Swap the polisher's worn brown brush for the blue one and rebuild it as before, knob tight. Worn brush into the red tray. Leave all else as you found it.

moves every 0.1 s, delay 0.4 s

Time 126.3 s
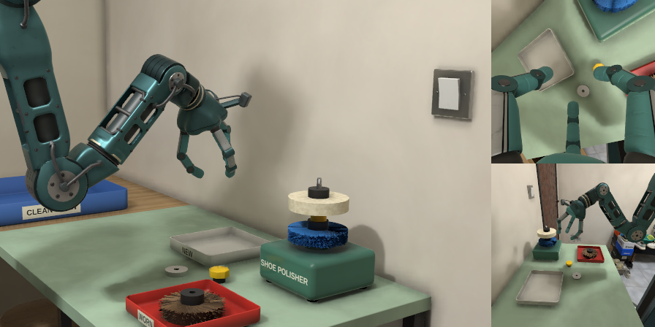C510 R480565594531589533465543417063t500460653i535520652m466520652e407562531

R490543505486500513500
R494546503486500513500
R497548502486500513500
R499548501487500513500
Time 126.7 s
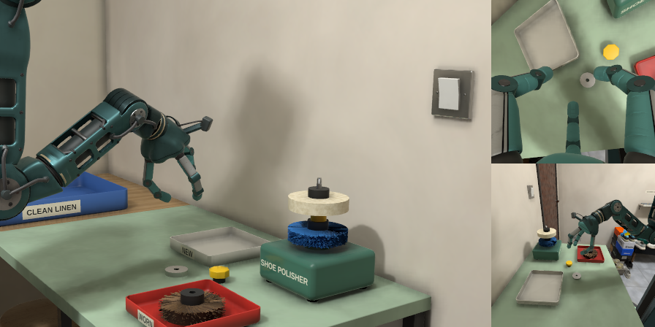C510 R466579596528591531469539413063t500460653i535520652m466520652e400561524

R501542501488500511500
R501531501491500508500
R501519501495500504500
R500508500
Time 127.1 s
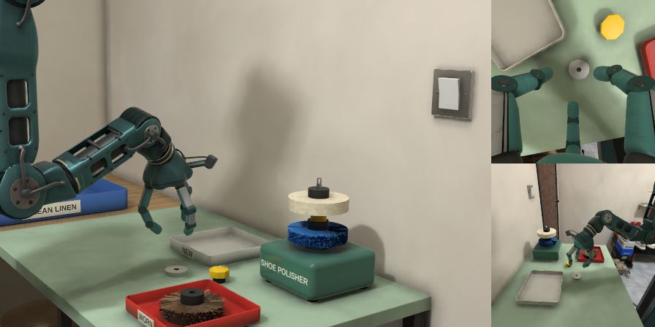C510 R464599597510599511464514408063t500460653i535520652m466520652e407562530

R500502499500500500500
hold
hold
R500507501t500501500
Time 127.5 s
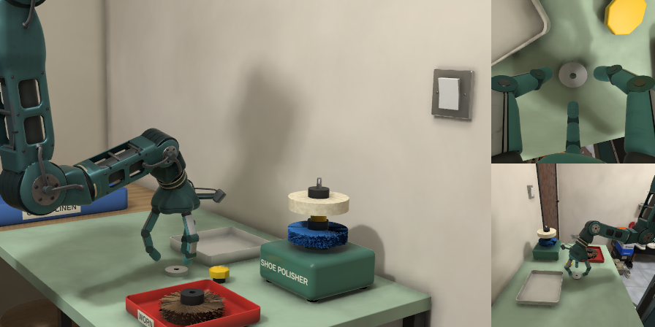C510 R464611597500600500463500407063t500460653i535520652m466520652e410561534

R500514501t500504499i495497499m505497499
R499516500t500502500i499499500m502499500
R499514500t500507500i494497500m506497500
R500509500t500509501i492495501m508496501
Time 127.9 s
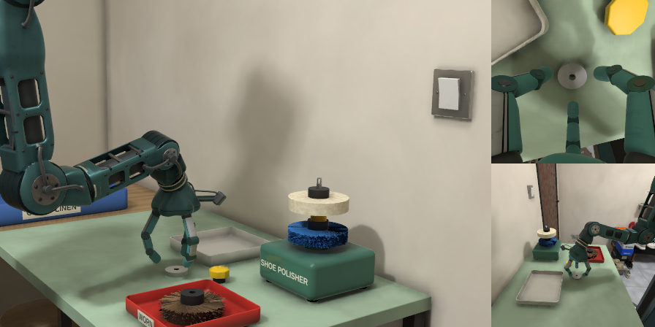C510 R464611597500600500463500407063t500460653i535520652m466520652e410562534

R500504500500499500500t500505499i494496499m506496499
Rt500510496i486492495m514492495
Rt500515494i481489492m519489492
Ri483490493
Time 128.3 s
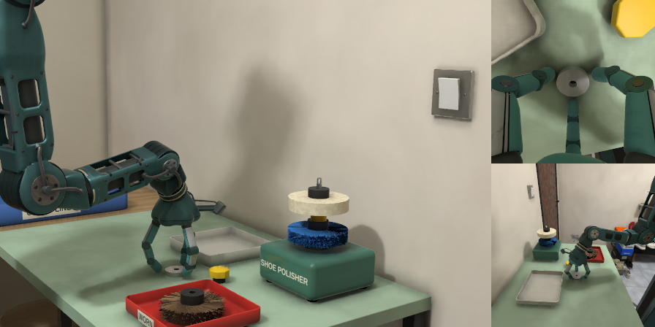C510 R463617597500600500463500407053t500466652i531518652m470517652e410562534

Rt500513496
R501499499
R501491499
R500481500
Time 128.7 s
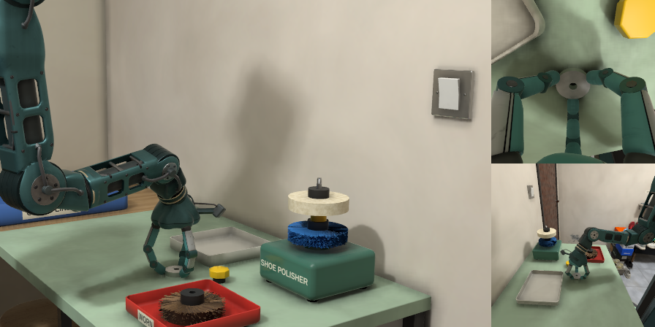C510 R463618597500600500464500407040t500471651i525514651m476514651e410562534

R500466501
R500455500
R501447500
R502446500
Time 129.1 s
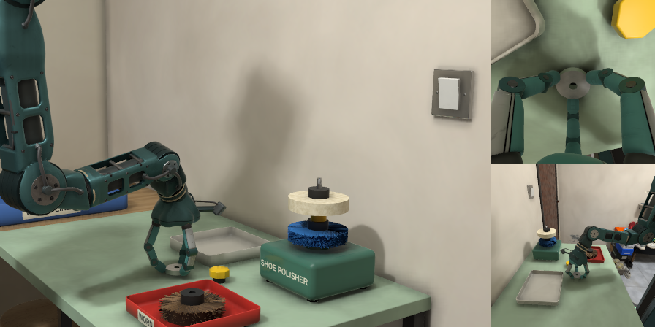C510 R464614597500600500464500407040t500471652i525514651m476514651e410562534

R505446500
R510446498
R518449496
R526453495499502501500
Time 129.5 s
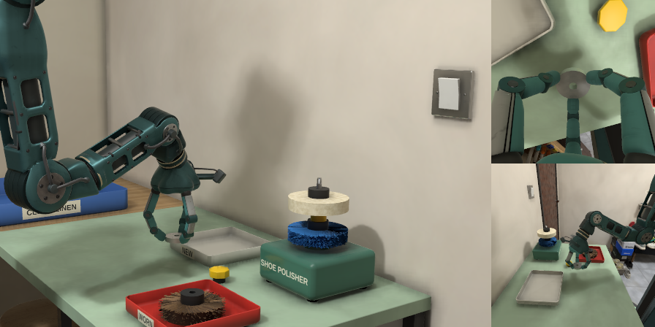C510 R464594597501600500464501407040t500471652i525514651m476514651e414561537

R536460493499505501500
R542467492500507500500
R548475490500508500500
R551482489500508500500
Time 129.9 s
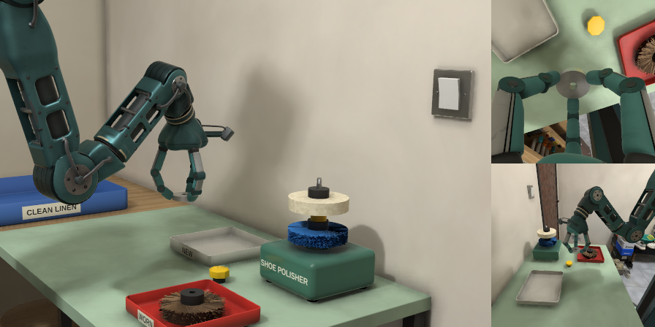C510 R471572595500600500463500407040t500471652i525514651m476514651e426558546

R552487489500507500500
R553490489500506499500
R554491489500507499500
R553491489500507499500
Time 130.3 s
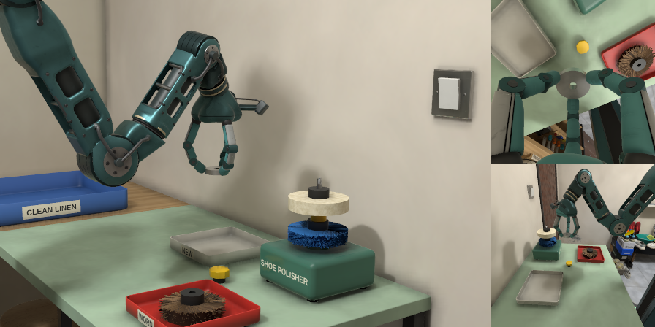C510 R490561592500600500453500412040t500471652i525514651m476514651e442551552

R553491489500507499500
R552493489500507499500
R548499490500506499500
R541507492500505499500
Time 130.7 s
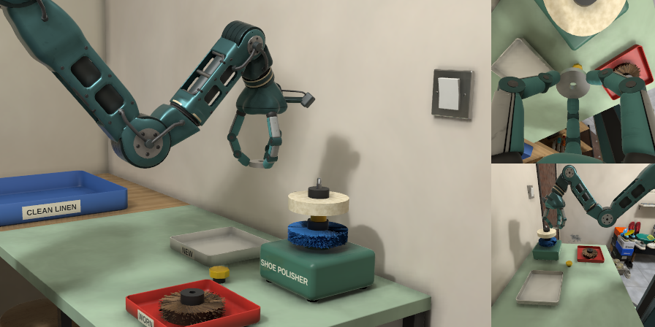C510 R512557588499600500445500417040t500471652i525514651m476514651e456542552

R526514495500504499500
R511517498
R502512500500500499500
hold
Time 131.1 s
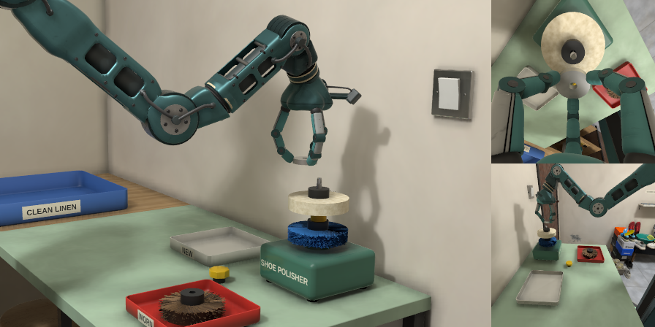C510 R532557584499600500438499422040t500471652i525514651m476514651e468532551

hold
Ri485490494
R500501501
R500502501i485490493m516490493
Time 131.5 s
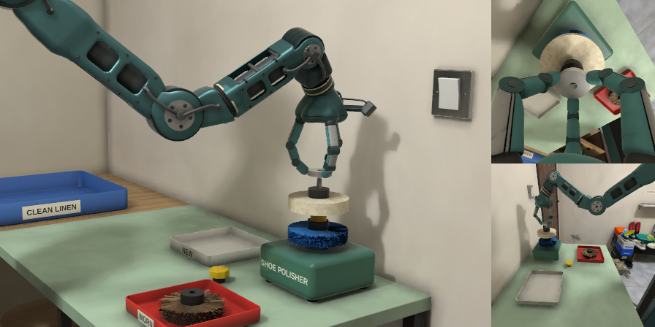C510 R535561584500600500437500423040t500471652i525514651m476514651e468532551

R500504501i484490493
R500505501i484490493
R499505500i484490493
R500505500i485489493
R500505500i485489493
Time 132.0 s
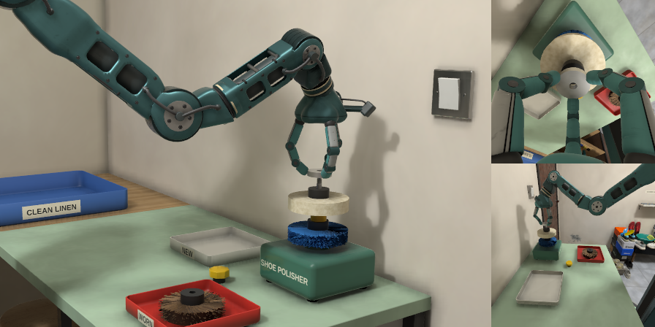C510 R535562584500600500437500423040t500471652i525514651m476514651e467532551

Ri485489493
Ri485489493
Ri485489493
Ri485489493
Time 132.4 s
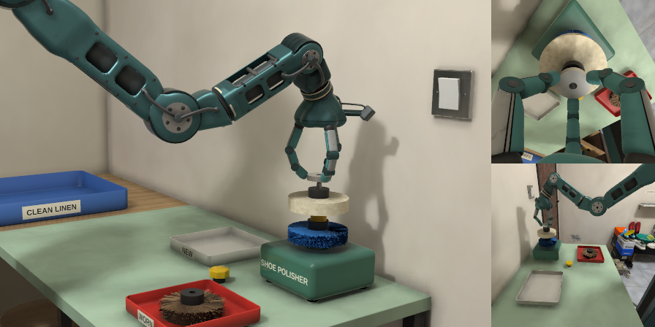C510 R535564584500600500437500423040t500471652i525514651m476514651e467533551

R500500500i485489493
R500503500i485489493
R500507500i485489493
R500509500i485489493
R500509500t500510497i488492496m512492496
R500508500t500503499i496497499m504497499
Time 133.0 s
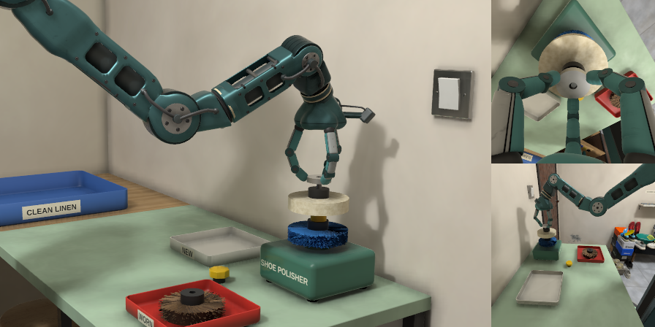C510 R535565584500600500437500423040t500472652i525514651m476514651e466533551

R500502500500499500500t500499500i501500500m499500500
R500501500
Rt500498500i501501500m499501500
R500501500t500498500i502501500m498501500
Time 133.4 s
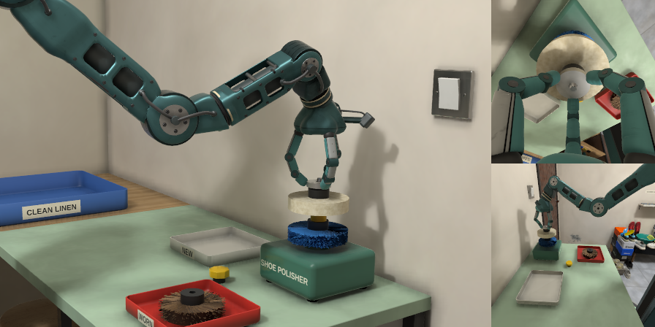C510 R535568584500600500437500423041t500471652i525514652m475514652e466534550

Rt500494500i505503500m495503500
Rt500493500i507504500m493504500
Rt500494500
Ri504502501m496502501
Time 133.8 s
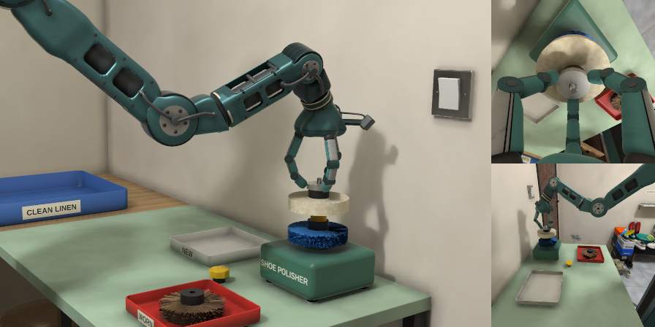C510 R535568584500600500437500422045t500469652i527515652m474515652e466534550

R500499500t500498501
R500493500
R500484500
R499474500
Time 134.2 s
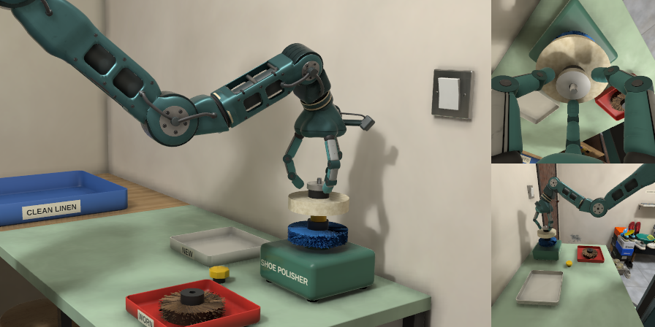C510 R535568584500600500437500422060t500462652i533519652m467519652e466534550

R497468500t500502500i498499500m502499500
R487473501502500496500t500503499i497498499m503498499
R473486501505499492500t500507498i492495498m508495498
R459500501507499489500t500501500i499500500m501500500
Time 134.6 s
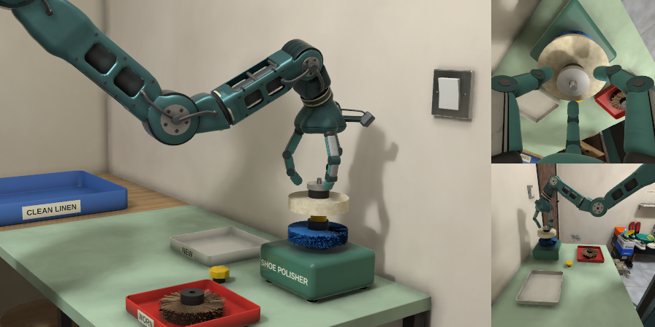C510 R535564584500600500437500422063t500460653i535520653m466520653e467533551

R451508502509499487500t500505499i494496499m506496499
R447513502509499486500t500499501i502501501m498501501
R447516502509498486500
R450519502509498486500
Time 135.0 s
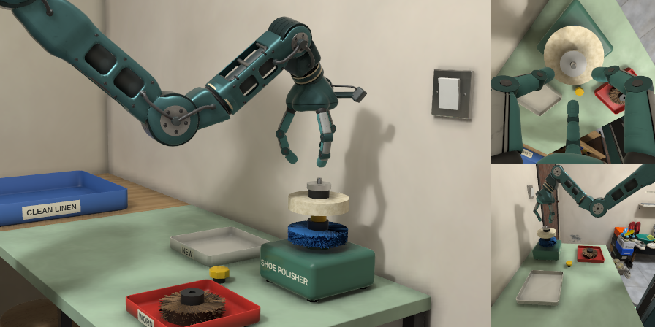C510 R528555584508600505438509422052t500465652i530517652m471517652e459540549

R455522502509498486500
R462527501508499488500
R469531501506499491500
R477533501501499499500
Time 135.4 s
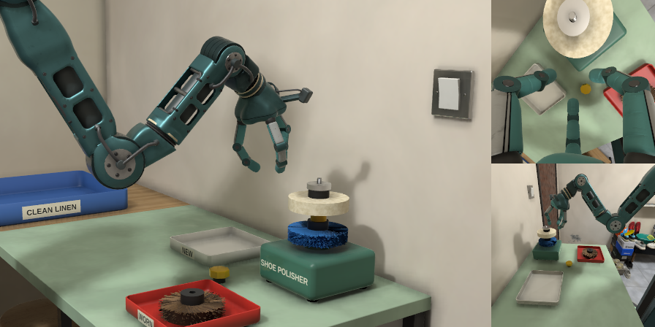C510 R507561585528594518444532423053t500465652i530518652m470517652e431557541

R484533502495500508500
R490534502491500514500
R493536502490500516500
R495538501490500516500
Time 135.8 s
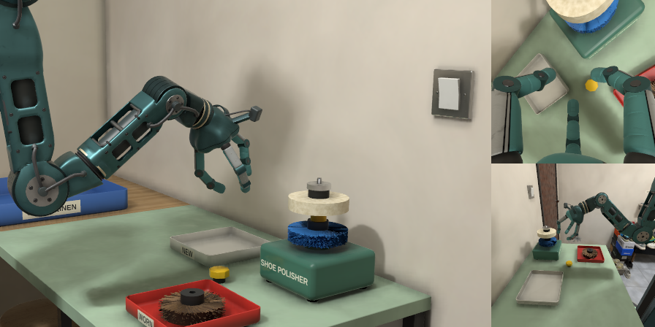C510 R492572585541587528451547427054t500464653i531518652m470518652e407562530

R497540501490500515500
R499541501491500514500
R501540501491500513500
R501532501493500510500
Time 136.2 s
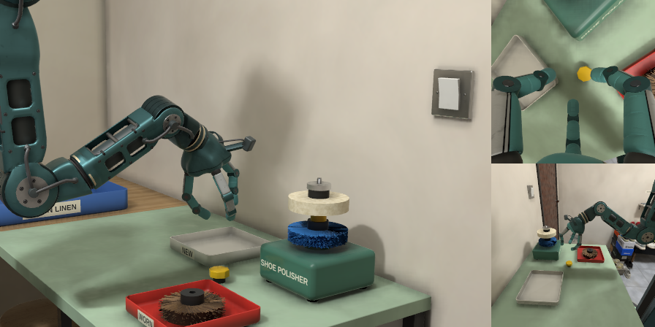C510 R487587586524596517444528422055t500464653i531518652m470518652e411562533

R501522501495500507500
R500511500498500504500
hold
R500500499
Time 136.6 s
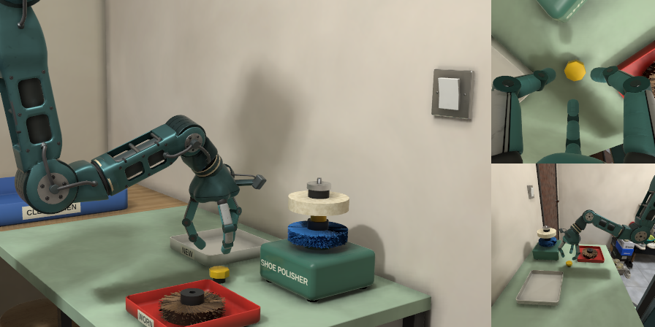C510 R486604586505600503441505420055t500464653i531518652m470518652e418561537

hold
R500501500t500502500i499499500m501499500
R500506500t500503499i496498499m504498499
R500512500t500501500i499499500m501499500
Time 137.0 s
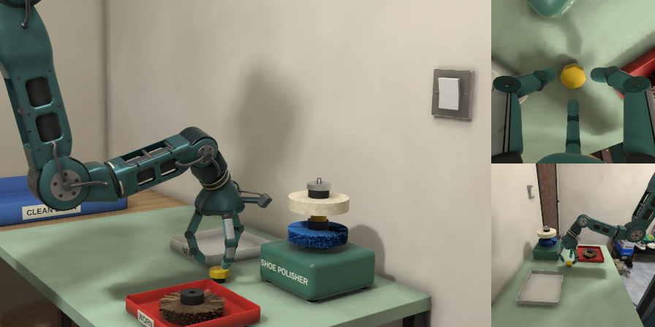C510 R486608586500600500441500419055t500464653i531518652m470518652e420560538

R500516500t500506500i495497500m505497500
R500516500t500510500i492495500
R500511500t500505500i496498500
R500504500500499500500t500505500i496498500m504498500
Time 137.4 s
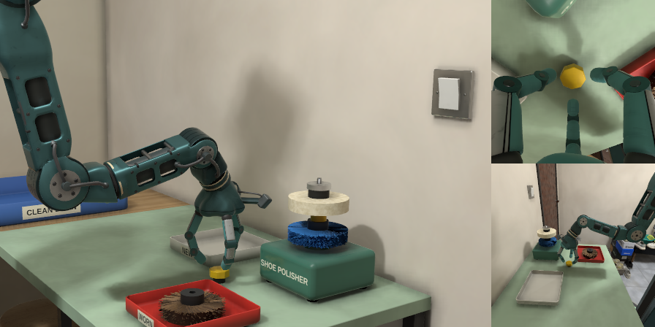C510 R486610586500600500441500419050t500466652i529517652m471516652e420560538

R500501500t500503499i497498499m503498499
Rt500514495i483490493m516491493
Rt500519491i475486487m524486487
Rt500518492i477487488m523487488
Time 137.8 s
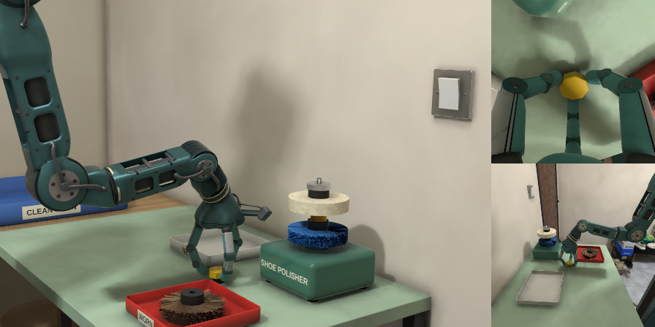C510 R486615586500600500441500419039t500473652i524514652m475515652e419560538

R500499500t500516493i479488489m521488490
R500493500
R500484500
R500470500
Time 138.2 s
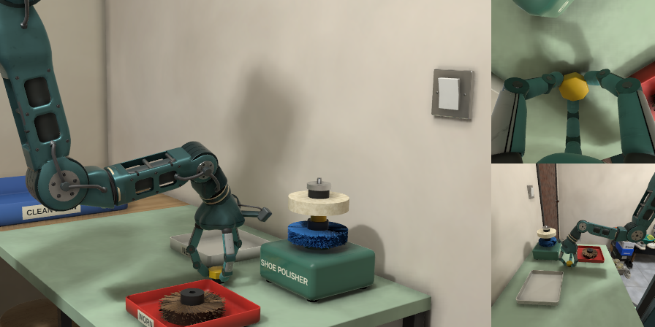C510 R486615586500600500441500419035t500476652i523513652m477513652e419560538

R500459500t500515493
R501451500t500516493i478487488m521488489
R501449500t500519491i475486486m524486487
R505447500t500521490i473484484m527485485
